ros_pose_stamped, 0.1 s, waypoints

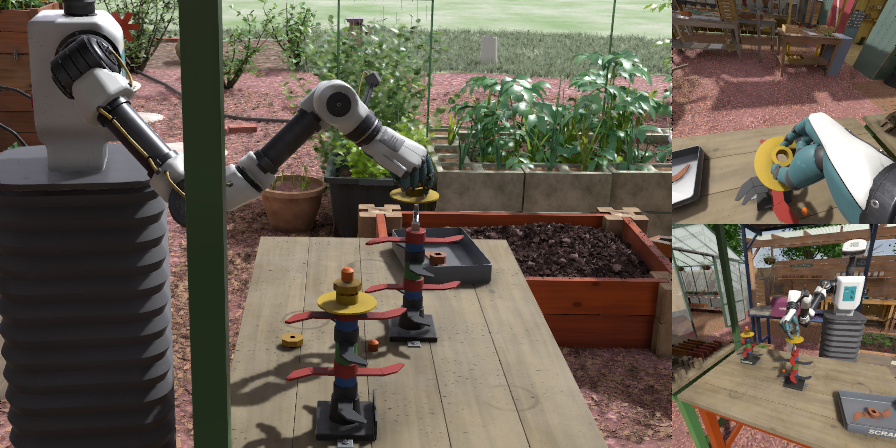R 603 -365 289, 31 39 -87, 78 -62 0, 14, tips 15 27 124, 15 67 125, 6 45 63, -10 43 56, -22 42 51. Base. Camera 194 -2081 788, 15 94 -31, 99 -15 1
pose: {position: {x: 0.6032, y: -0.3647, z: 0.2893}, orientation: {x: -0.871, y: -0.419, z: -0.231, w: 0.111}}
gripper: {position: 0.0144}
thumb: {thumb_x: 0.0153, thumb_y: 0.0265, thumb_z: 0.1243}
index: {index_x: 0.0150, index_y: 0.0671, index_z: 0.1254}
middle: {middle_x: 0.0065, middle_y: 0.0447, middle_z: 0.0629}
ring: {ring_x: -0.0101, ring_y: 0.0431, ring_z: 0.0555}
little: {little_x: -0.0220, little_y: 0.0420, little_z: 0.0508}
base: {forward: 0.0000, left: 0.0000, turn_left: 0.000}

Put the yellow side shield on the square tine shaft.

pose: {position: {x: 0.6078, y: -0.3625, z: 0.2840}, orientation: {x: -0.868, y: -0.423, z: -0.235, w: 0.111}}
gripper: {position: 0.0001}
thumb: {thumb_x: 0.0171, thumb_y: 0.0455, thumb_z: 0.1191}
index: {index_x: 0.0182, index_y: 0.0476, index_z: 0.1193}
middle: {middle_x: 0.0065, middle_y: 0.0434, middle_z: 0.0644}
ring: {ring_x: -0.0104, ring_y: 0.0426, ring_z: 0.0557}
little: {little_x: -0.0212, little_y: 0.0410, little_z: 0.0515}
base: {forward: 0.0000, left: 0.0003, turn_left: 0.000}
